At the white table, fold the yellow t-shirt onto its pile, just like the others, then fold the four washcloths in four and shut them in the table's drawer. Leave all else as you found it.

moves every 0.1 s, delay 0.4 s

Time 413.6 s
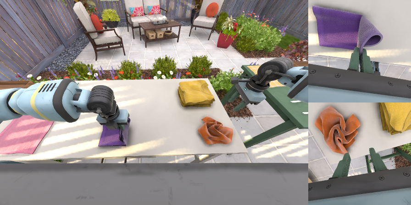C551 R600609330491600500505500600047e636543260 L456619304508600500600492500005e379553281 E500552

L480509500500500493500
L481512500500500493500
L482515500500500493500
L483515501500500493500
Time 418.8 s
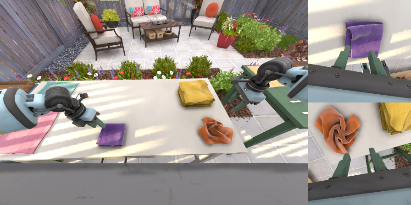C551 R600609330491600500505500600047e636543260 L434620309522597500596478484045e364552261 E500552

R496501500499495502500 L538500509503512500497e525500528
R494501499499495503500 L540500509504512499500e527502527
R493502499499494503500 L541500510504511499497
R492502499499494502500 L541500509503511499500
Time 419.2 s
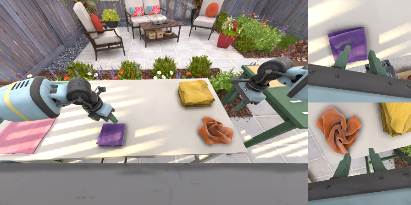C551 R599609330489599499500501600044e636543261 L449618314518598501593484466045e374552275 E500552

R490501500499495502497 L542499509503511499500
R488502500499495503500 L543500508503512499500
R487503499499494503500 L544500508504512499500
R486503499498494503500 L545500508504511500497e538500519
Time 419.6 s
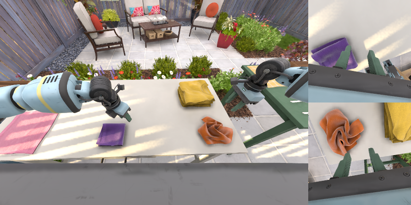C551 R596609329486599496491502600044e635543262 L467618319519598503585485449041e387554287 E500552

R484503500498494503500 L546500507504511500500e541499518
R484503500499494502500 L547500507504512499500e542500515
R483503499499495502497 L548500506503511499500
R481503499499495503500 L550499506503511499500
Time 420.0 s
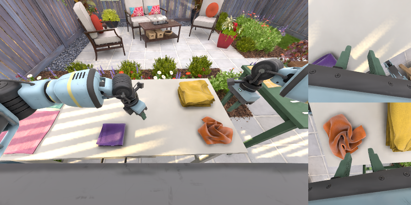C551 R591611329482598493483504598041e634544265 L486618322520598504574487434038e403555296 E500552

R480504499499494503496 L551500505504512499500
R480504500499494503500 L551500505504512499497
R480504500499495503500 L551500504503511500500
R483504499499496502500 L542500502503508500500
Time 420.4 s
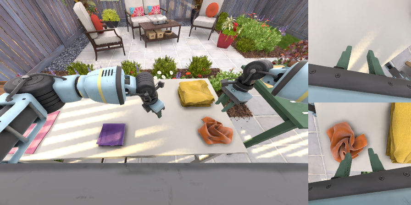C551 R583612329479597490475505597038e631545269 L508618325522597505562490422038e422556302 E500552

R488502499499497501500 L530499501503506499500
R493500500 L515500501
R497500500
L500500501500500500500
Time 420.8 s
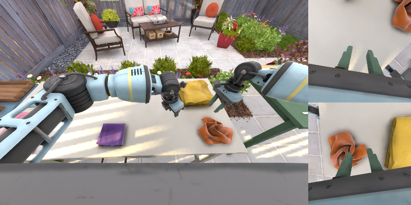C552 R575614329476596486467505594036e628547272 L529618327523597506548494413035e442557303 E500552

L500500500
hold
hold
L499500500
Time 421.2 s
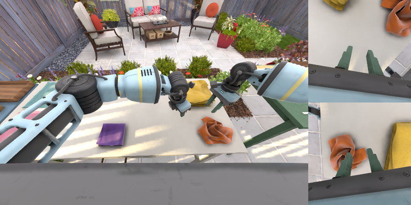C551 R573614329476596485466506594036e628547273 L533618327524597507546495411035e446557303 E500552

B500499500
B501494500
B501488500
B501483500
B502478500
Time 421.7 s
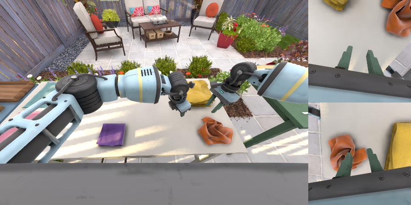C551 R573614329476596486466506594036e628547273 L532618327524597507546495411035e446557303 E500552

B503473500
B503469500
B503466500
B503465500
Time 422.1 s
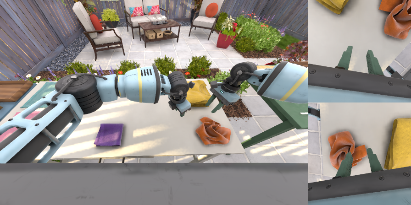C551 R573614329476596486466506594036e629547274 L532618327524597507546495411035e447557303 E500552

B503465500
B503466500
B503467500
B502470500
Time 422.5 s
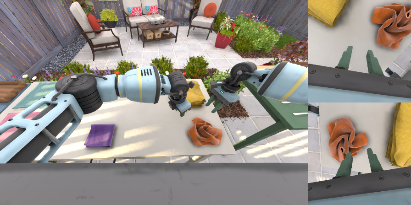C551 R573614329476596486466506594036e629547274 L532618327524597507546495411035e448557303 E500552

B502473500
B502477500
B502482500
B501488500
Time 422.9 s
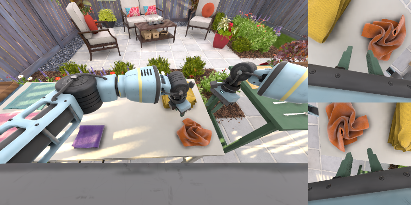C552 R573614329476596486466506594036e629547273 L532618327524597507546495411035e447557303 E500552

B501495500
hold
hold
hold
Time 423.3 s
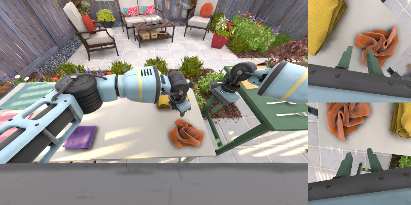C552 R573614329476596486466506594036e627547273 L532618327524597507546495411035e446557303 E500552

hold
hold
hold
L500501500
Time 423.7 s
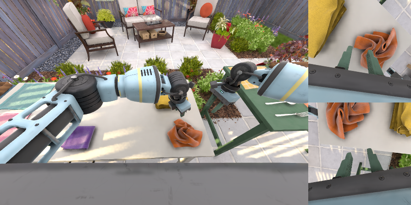C551 R573614329476596486466506594036e628547273 L533618327524597507546495411035e446557303 E500552

L500508500
L499517500
L499525499
L499530500
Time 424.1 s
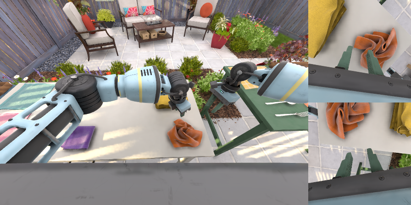C551 R573614329476596486466506594036e628547273 L532618327524597507546495411035e446557303 E500552

L499531500
L499527500
L499522500
L500519499
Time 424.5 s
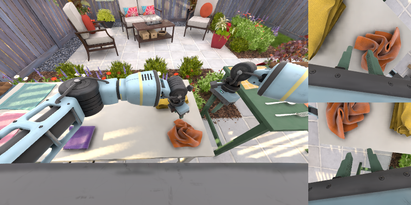C551 R573614329476596486466506594036e627547273 L532626327524597507546495411035e447562302 E500552

L500516500
L500514500
L500511500
L500509500
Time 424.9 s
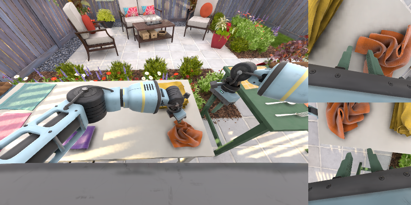C551 R573614329476596486466506594036e627547273 L532638327524597507546495411035e448568300 E500552

L500506500
L500504500
hold
hold
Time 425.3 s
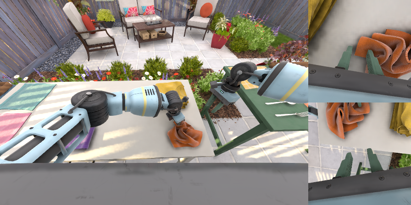C551 R573614329476596486466506594036e627547273 L532643327524597507546495411035e449570299 E500552

L500502498500500500493
L501502496
L502502495500500500494
L502502496500500501494
L502503496500500501494
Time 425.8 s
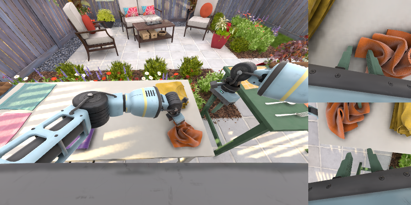C551 R573614329476596486466506594036e628547274 L532644327524597507546495411035e449571299 E500552

L501503496500500500494
L501503496500500500494
L501503496500500501497
hold
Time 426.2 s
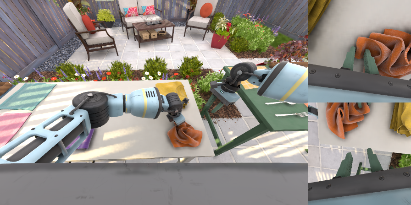C551 R573614329476596486466506594036e628547274 L533644326524597507546495411020e449571299 E500552

L501503498500500500496
L500503499
L499503500500500501497
hold
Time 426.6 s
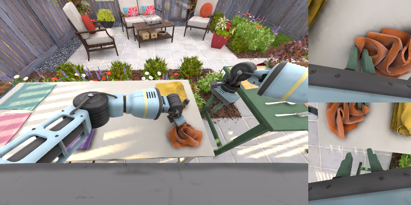C551 R573614329476596486466506594036e628547273 L533644324524597507546495411012e449571299 E500552

hold
hold
L499503501500500500500
L499503501500500500504
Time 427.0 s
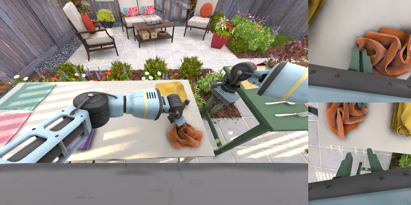C551 R573614329476596486466506594036e628547274 L534644324524597506546495411005e450571299 E500552

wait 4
L499497500
L498491500500500500500
R499500500 L496485499499501498500
R498501499 L494480498499501497500
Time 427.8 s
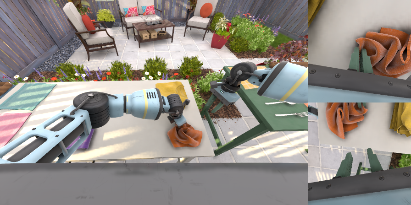C551 R573614329476596486466506594036e628547274 L534644324525597506546494411005e449571299 E500552

R492504498 L489479497499502497500
R486507497500500500497 L485481496499504497500
R482509495 L481484496499504497500
R480511494 L479485496500504497500
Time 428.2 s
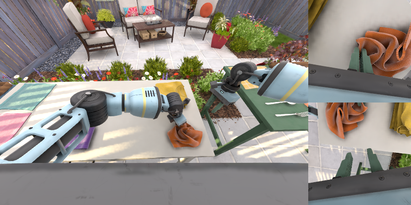C551 R573614329476596486466506594036e627547273 L532639323526596506545493411005e445568300 E500552

R480512494 L479488495500505497500
R480512494 L479490495499506498500
R480513494 L478491495500506498500
R481514494 L478492495500506498500
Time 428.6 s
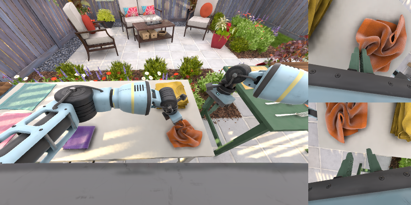C551 R567617327476596486466506594033e625549276 L525631322531595504540491409005e434565301 E500552

R484512495 L482494496500505499500
R489509496 L487496497500503499500
R495504498 L494499498
R498501499 L498500499500501500500
